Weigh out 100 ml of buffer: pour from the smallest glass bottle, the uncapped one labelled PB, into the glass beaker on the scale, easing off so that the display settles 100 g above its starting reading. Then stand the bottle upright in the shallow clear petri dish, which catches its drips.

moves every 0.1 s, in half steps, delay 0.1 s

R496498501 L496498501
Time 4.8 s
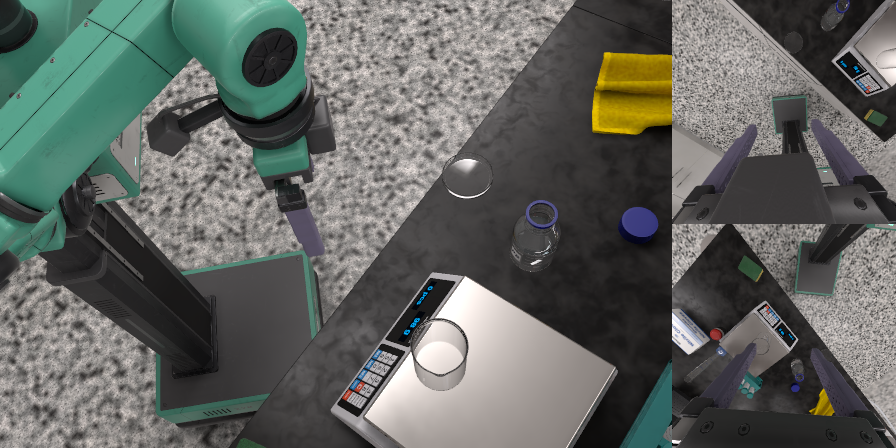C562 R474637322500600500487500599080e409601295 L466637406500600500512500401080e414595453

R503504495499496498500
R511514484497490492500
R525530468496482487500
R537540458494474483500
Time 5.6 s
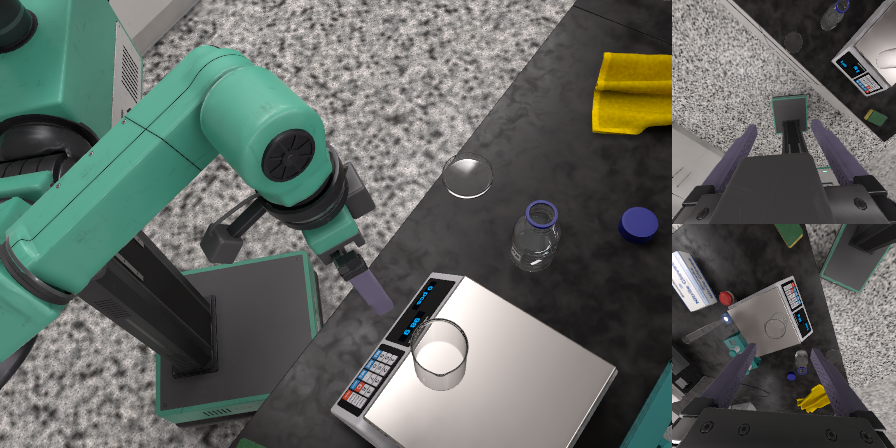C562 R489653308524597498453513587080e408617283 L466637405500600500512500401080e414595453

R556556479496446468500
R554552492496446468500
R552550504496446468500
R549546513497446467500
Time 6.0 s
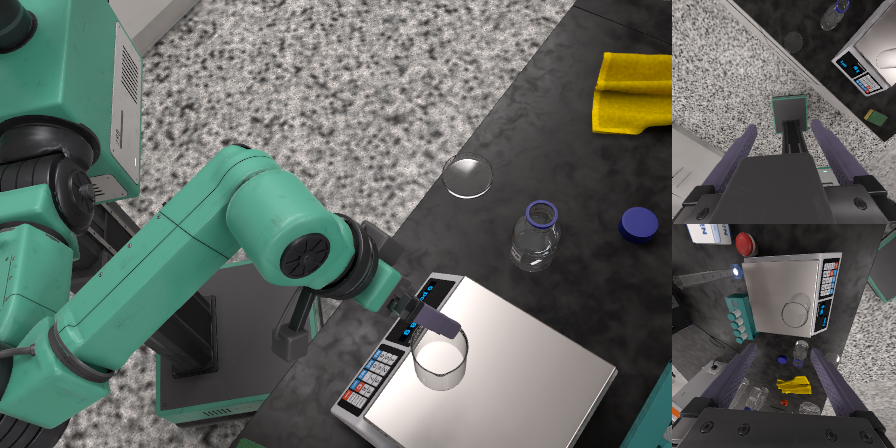C562 R500664305542591508430526566080e408631277 L466637405500600500512500401080e414595453

R546544525496446468500
R543542534495448466500
R539540546492450465500
R536540557492450465500
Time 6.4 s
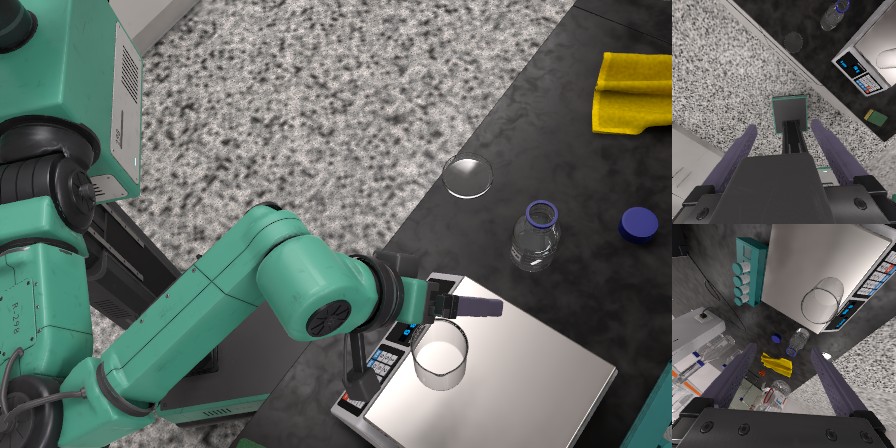C562 R511675312557578527418549530080e409652276 L466637405500600500512500401080e414595453

R535538566489452461500e501514502
R533538573486456458500e503518503
R528538577482462460500e511538509
R526536578478468461500e518554515
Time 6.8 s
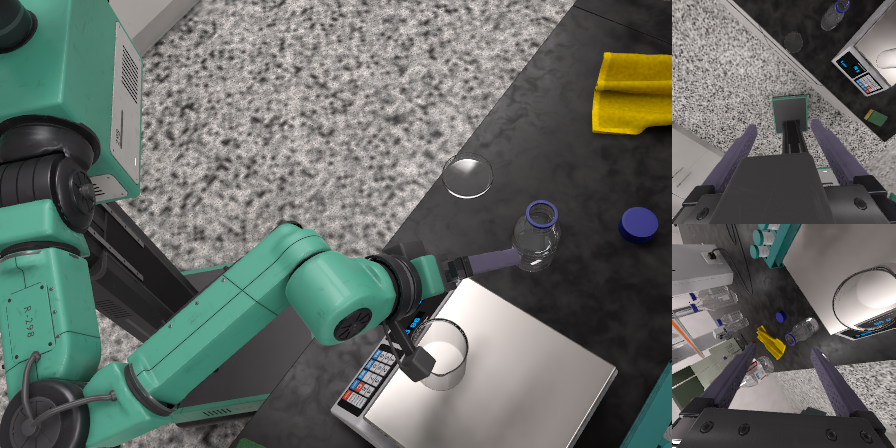C562 R518684327566564541431572498080e410657277 L466637405500600500512500401080e414595453

R521534575477476463500e520562521
R515530571478482467500
R513528563477488470500
R511528558473492471500
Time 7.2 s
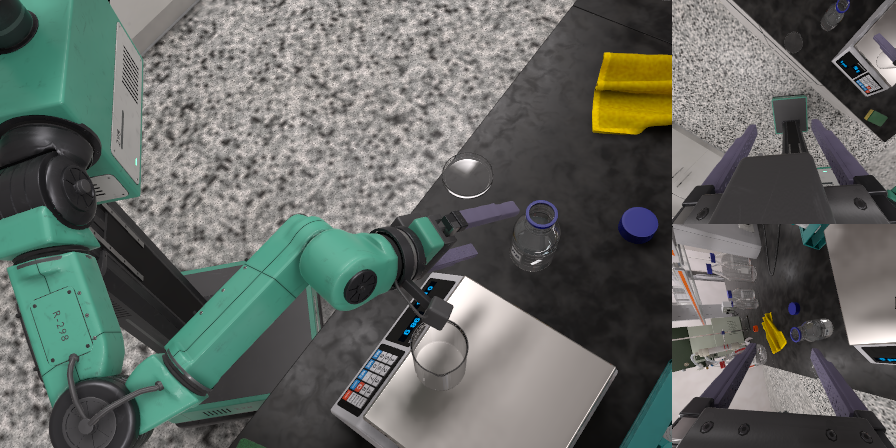C562 R522690341573554542450584478080e413667280 L466637405500600500512500401080e414595453

R507528552472496473500
R506528551471498476500
R507530546469500477500
R506534544465502476500
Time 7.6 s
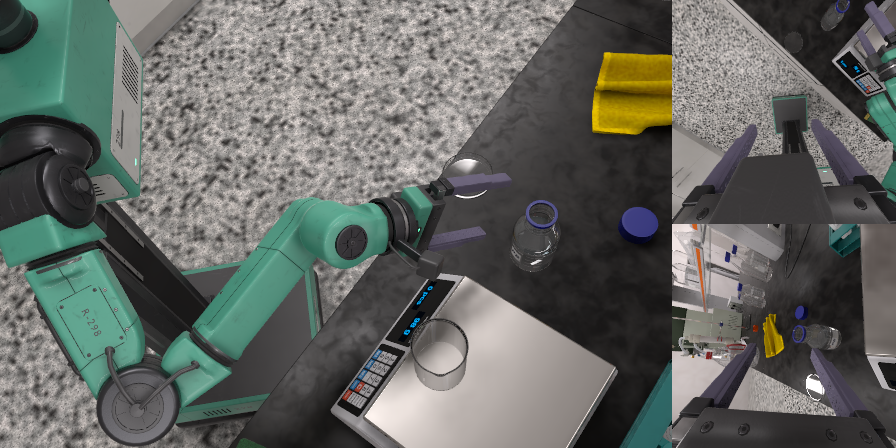C562 R525698353582547532469584456080e417684291 L466637405500600500512500401080e414595453

R506538542461506477500
R504540543455508479500
R503546539450510483500
R501552534445512487500
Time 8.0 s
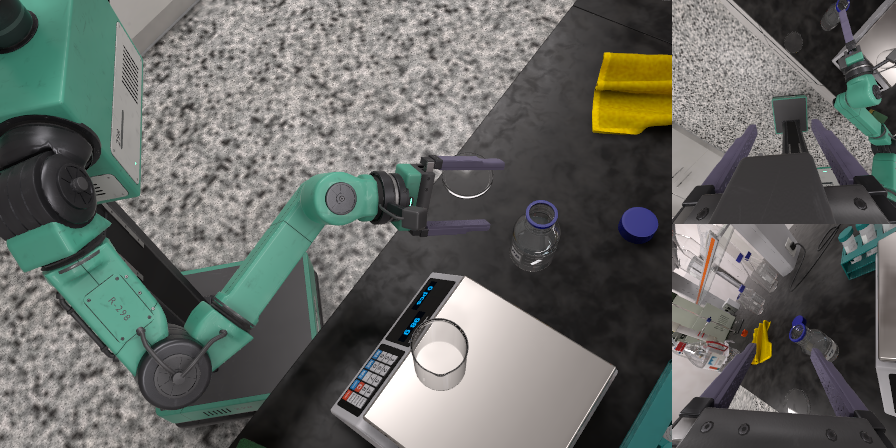C562 R526707362590542513477570432080e419695305 L466637406500600500512500401080e414595453

R501556527442514490500
R498558520439516495500
R496560512442516503500
R493560504446516508500
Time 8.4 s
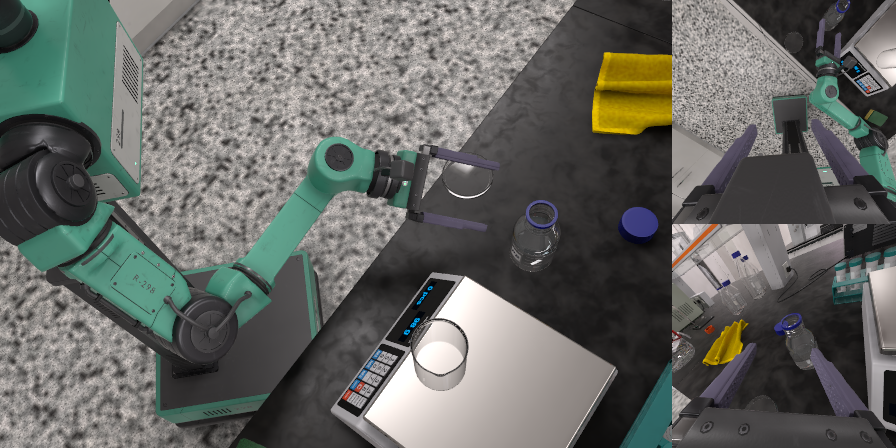C562 R526719366592538489472541413080e423699316 L466637406500600500512500401080e414595453

R494556500453514510500
R494546496460512511500
R494536494470508512500
R494526494480506509500
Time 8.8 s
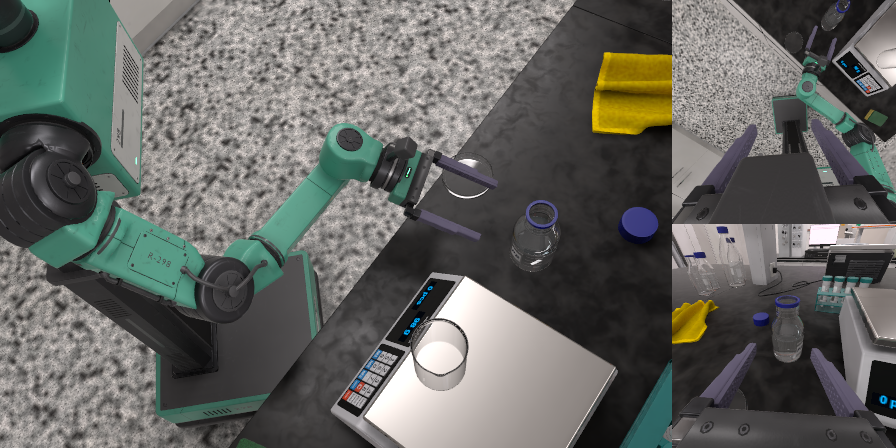C562 R525731366586537466461505408080e428700331 L466637406500600500512500401080e414595453

R496514495
R497504497496502501500
hold
hold
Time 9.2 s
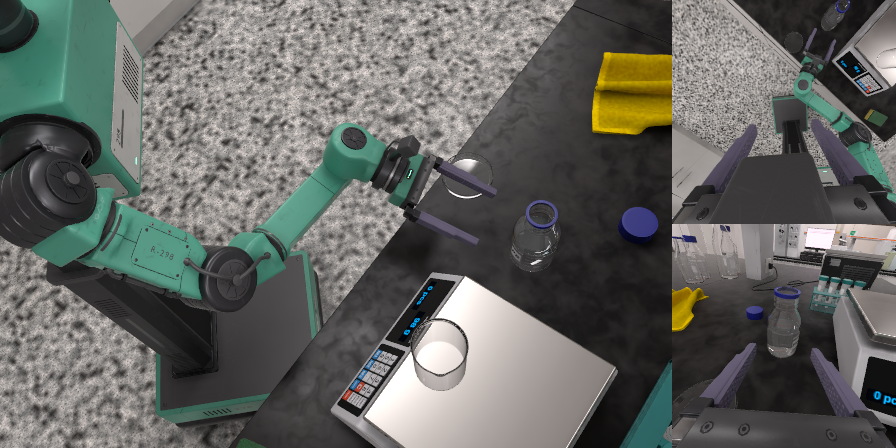C562 R525733366585536462459500409080e428699333 L466637406500600500512500401080e414595453

hold
hold
hold
R497496499
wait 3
R509504495
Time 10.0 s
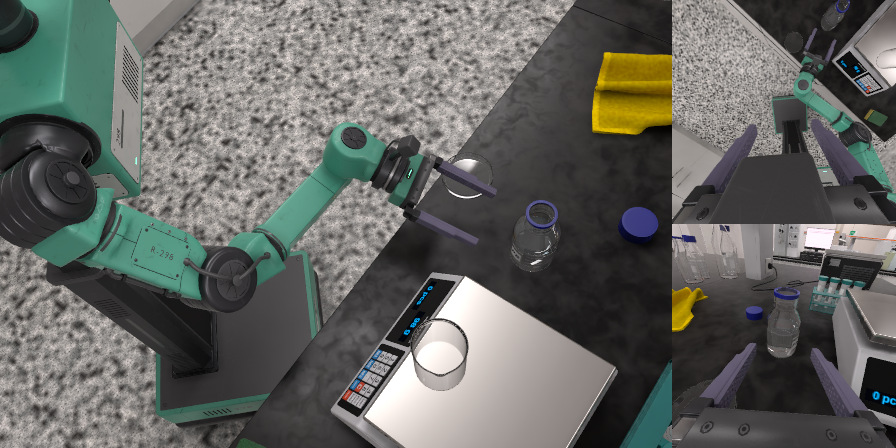C562 R525733365585536462459500409080e428699333 L466637406500600500512500401080e414595453

R523510488
R538514481503498501500
R549516477
R554516473
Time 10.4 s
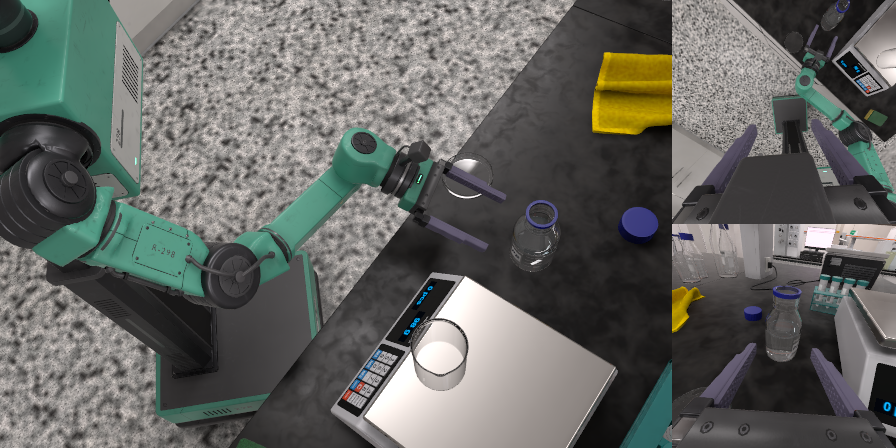C562 R531735362585537463460500408080e431697334 L466637406500600500512500401080e414595453

R557512475
R555508475
R550504479
R539500483
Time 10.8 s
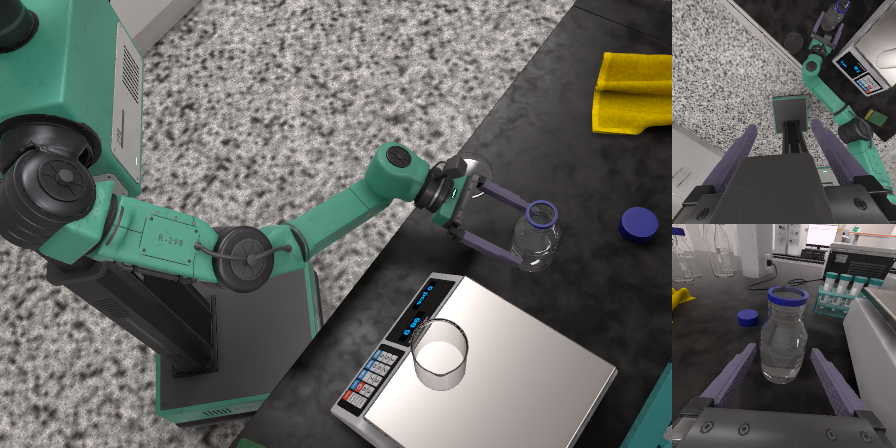C562 R544738357585537463460500408080e437693340 L466637406500600500512500401080e414595453

R523498488
R511496494
hold
R497496499
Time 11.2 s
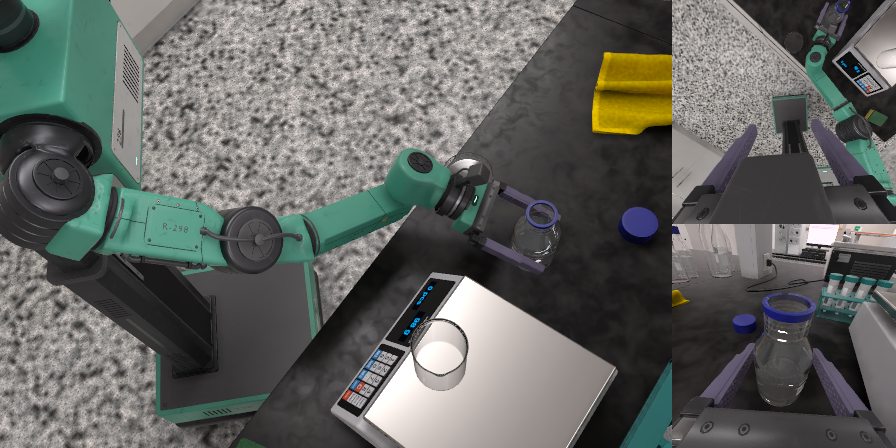C562 R549739355585537463460500408080e439691342 L466637406500600500512500401080e414595453

R496498499500500500460
R496498499500500500460
R497498499500500500460
R497498497500500500460
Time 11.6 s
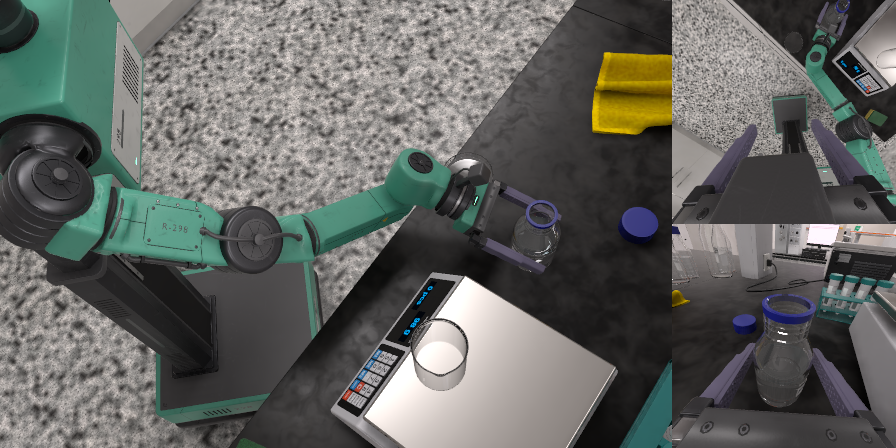C562 R549738355585537463460501408068e439691342 L466637406500600500512500401080e414595453

R497498497500500500490
R497498499500500500490
R497498499500500500490
hold
hold
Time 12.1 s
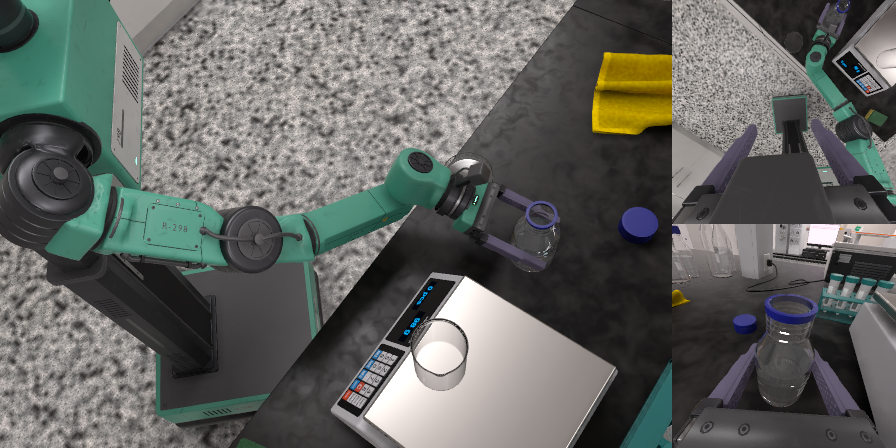C562 R549738355585537463460500408069e439691342 L466637406500600500512500401080e414595453

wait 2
R497488497
R497474497
R497456499
R493442498
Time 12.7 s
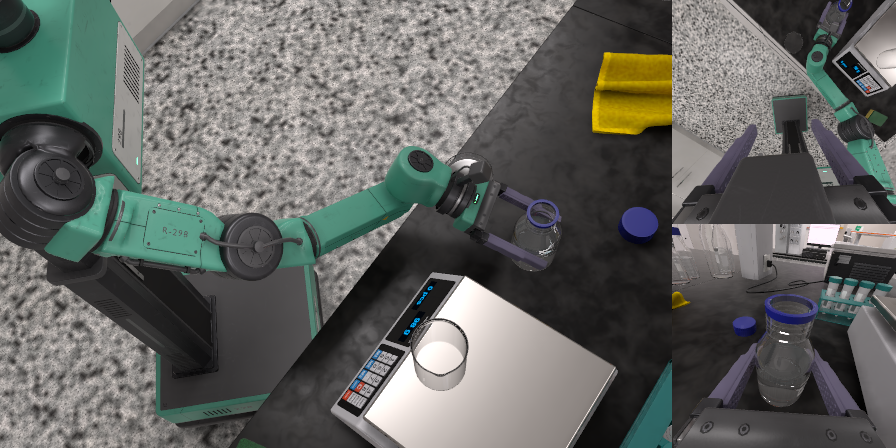C562 R549736355585538464460500408069e439691340 L467637406500600500512500401080e414595453

R490426495
R489414491
R485404486499500498500
R479400482
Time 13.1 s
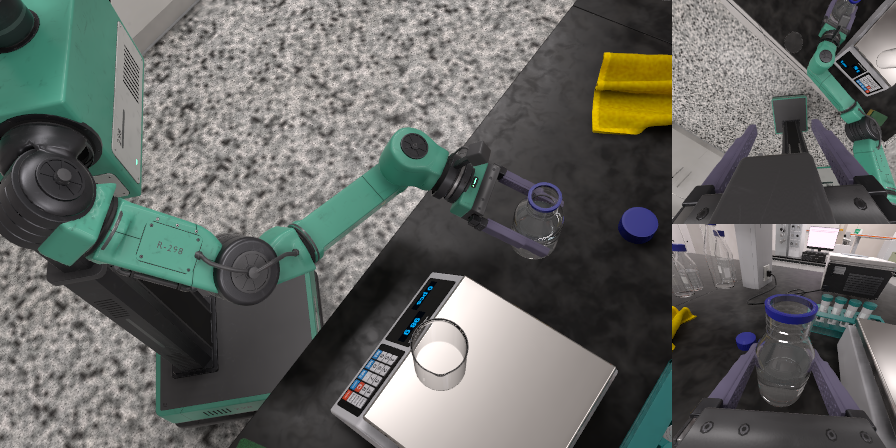C562 R547720353585538464461500408069e438692332 L466637406500600500512500401080e414595453

R471400476501498497500
R464404474505496496500
R456416470516496492500
R452430470526498489500
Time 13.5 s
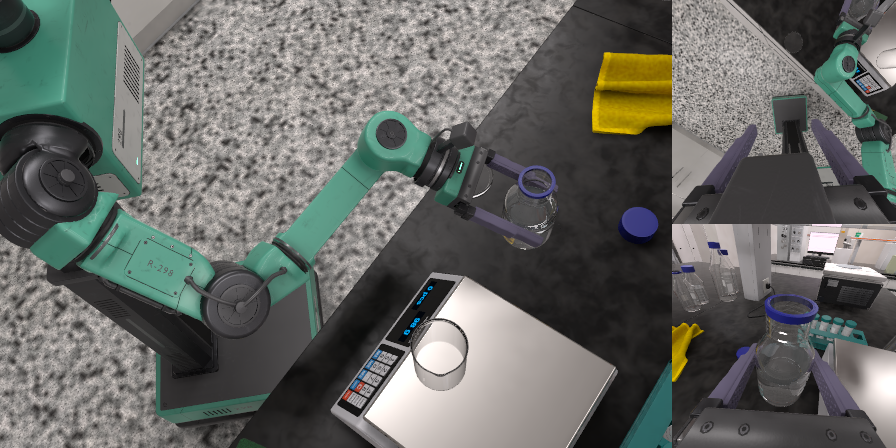C562 R540699348587538469464507407069e434692319 L467637406500600500512500401080e414595453

R453450474532498487500
R459466478533498487500
R464478480533498487500
R464486480534498489500
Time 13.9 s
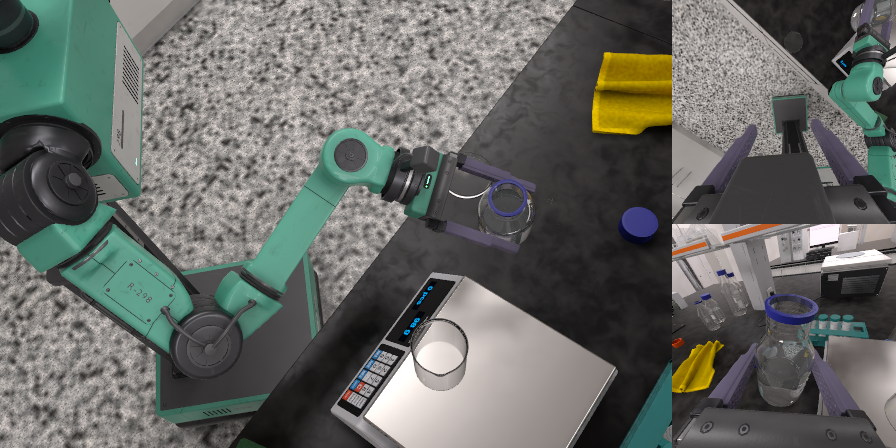C562 R532692343590537478467529410069e428693311 L466637405500600500512500401080e414595453

R465492482534498489500
R466496482533498487500
R468500481533500487500
R470502480533500487500
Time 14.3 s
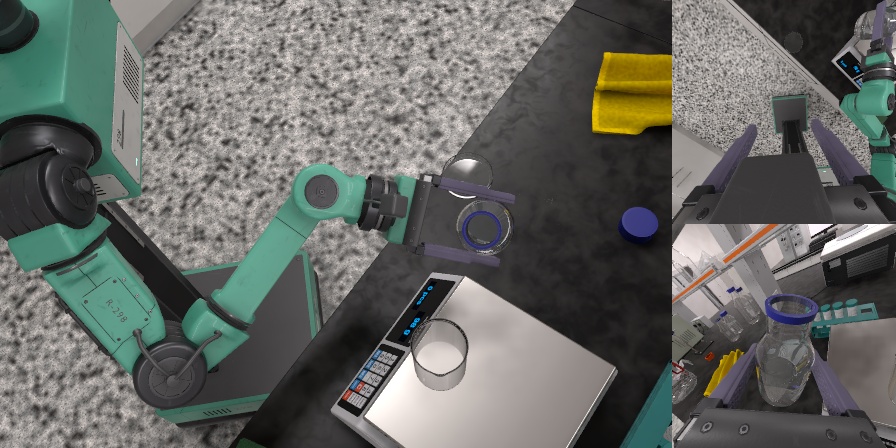C562 R524691338594533491472556422069e413694301 L466637405500600500512500401080e414595453

R470504479532500487500
R472506478530500490500
R475508477528500490500
R480510477527500491500
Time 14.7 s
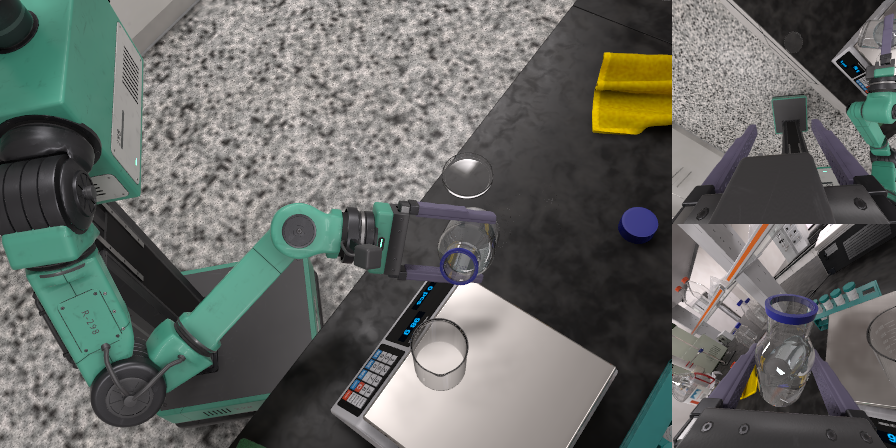C562 R519693333596527498478575437069e401695297 L466637405500600500512500401080e414595453

R485508480523500492500
R488506483519502494500
R489504487513502496500
R490502491507502496500
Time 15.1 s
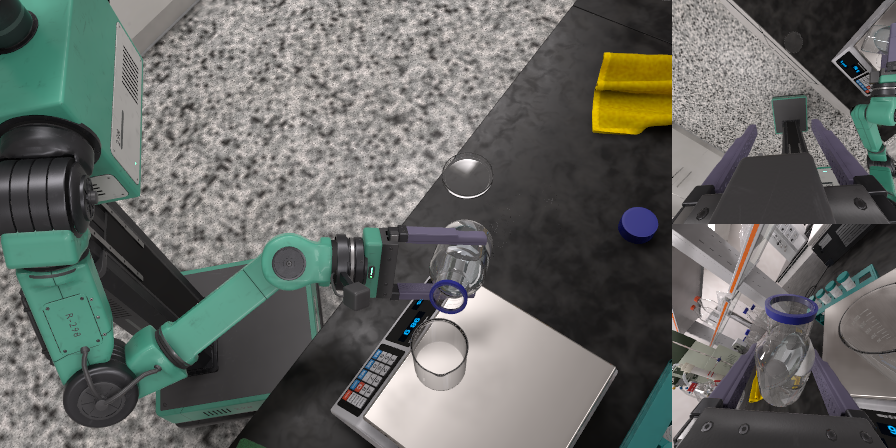C562 R517695329597523501481584449069e393696299 L466637405500600500512500401080e414595453

R494500496503500497500
R497496499502500499500
hold
R497496503
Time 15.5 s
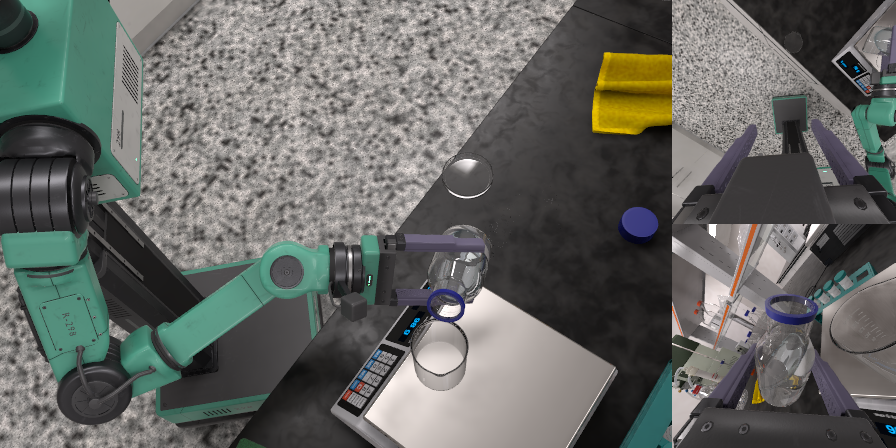C562 R517695328598522502482585450069e392697299 L466637405500600500512500401080e414595453

hold
R494494502504500499500
R493490498507498496500
R492488496511498494500
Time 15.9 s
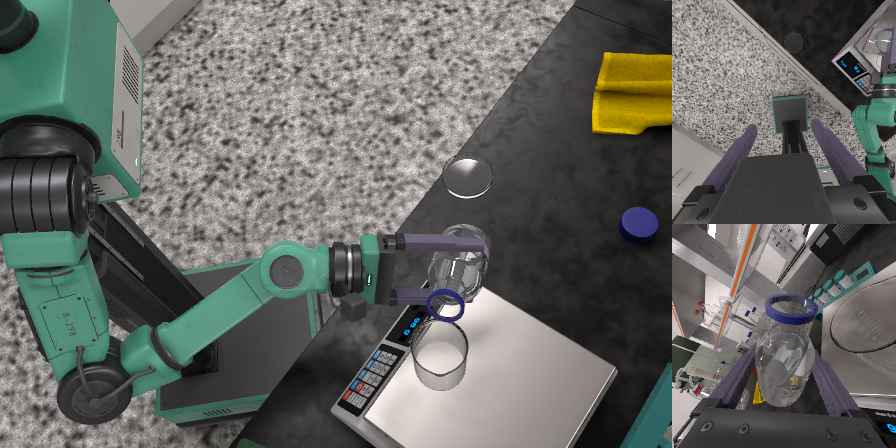C562 R516695328598521503483586452069e391697299 L466637406500600500512500401080e414595453

R492488494515500495500
R492486494517502494500
R492486494515500495500
R494486494515500495500
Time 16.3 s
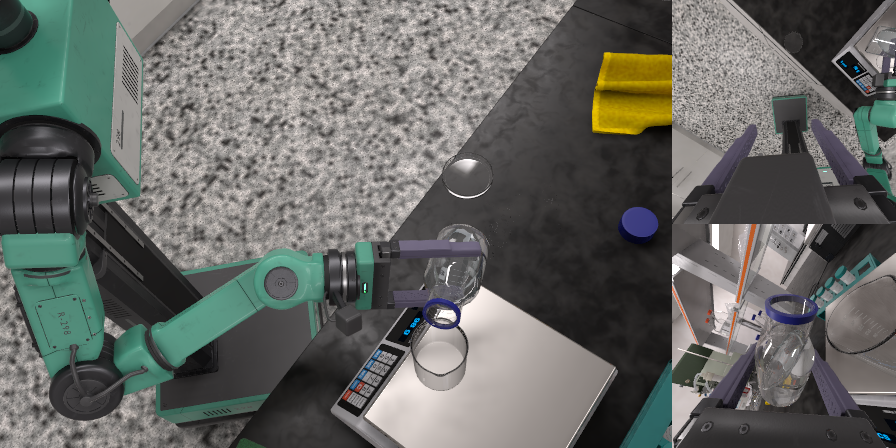C562 R515693326598517505486592463069e388698301 L466637405500600500512500401080e414595453

R494486494515500495500
R494488494515500495500
R494488496515500495500
R496490499513500496500
